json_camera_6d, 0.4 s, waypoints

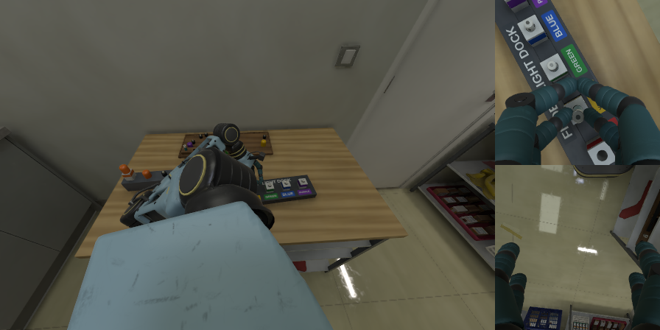R 396 348 146, 0 68 73, -27 -71 65, 112, tips 19 -66 131, 19 66 131, -19 66 131, -19 -66 131. L 33 61 635, 45 72 52, -37 68 -63, 0, tips 19 6 130, 19 -7 130, -19 -12 131, -19 14 131. Base. Head 74 47. Camera 618, 0 -68 -73
{"right": {"position": [0.396, 0.348, 0.146], "rotation": [-0.962, 0.199, -0.186, -0.272, -0.706, 0.653], "gripper": 0.112, "thumb": [0.019, -0.066, 0.131], "index": [0.019, 0.066, 0.131], "middle": [-0.019, 0.066, 0.131], "ring": [-0.019, -0.066, 0.131]}, "left": {"position": [0.033, 0.061, 0.635], "rotation": [0.814, -0.094, -0.573, -0.365, 0.685, -0.631], "gripper": 0.000, "thumb": [0.019, 0.006, 0.130], "index": [0.019, -0.007, 0.130], "middle": [-0.019, -0.012, 0.131], "ring": [-0.019, 0.014, 0.131]}, "base": [0.000, 0.000, 0.000], "head": [1.295, 0.825]}

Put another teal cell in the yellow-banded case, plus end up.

{"right": {"position": [0.396, 0.348, 0.146], "rotation": [-0.962, 0.200, -0.185, -0.272, -0.707, 0.653], "gripper": 0.112, "thumb": [0.019, -0.066, 0.131], "index": [0.019, 0.066, 0.131], "middle": [-0.019, 0.066, 0.131], "ring": [-0.019, -0.066, 0.131]}, "left": {"position": [0.033, 0.065, 0.639], "rotation": [0.815, -0.094, -0.572, -0.364, 0.685, -0.631], "gripper": 0.000, "thumb": [0.019, 0.005, 0.129], "index": [0.019, -0.004, 0.129], "middle": [-0.019, -0.006, 0.130], "ring": [-0.019, 0.008, 0.129]}, "base": [0.000, 0.000, 0.000], "head": [1.292, 0.824]}
